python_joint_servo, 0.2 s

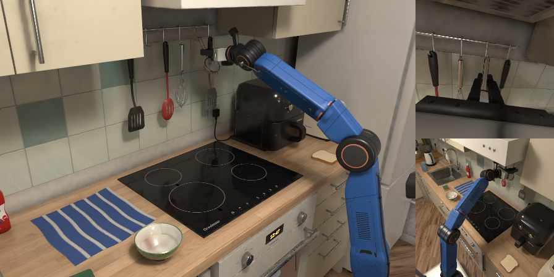R joints -12 9 54 147 -38 30, 1074 1 477, 99 -14 -9, -14 -99 -1, 17. Camera 8 1046 717, 65 -65 -39, -70 -71 1
arm.servo_j([-0.203, 0.151, 0.945, 2.559, -0.658, 0.523])
arm.gripper.move(0.017)

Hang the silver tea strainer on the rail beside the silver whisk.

arm.servo_j([-0.198, 0.112, 1.101, 2.295, -0.460, 0.790])
arm.gripper.move(0.000)
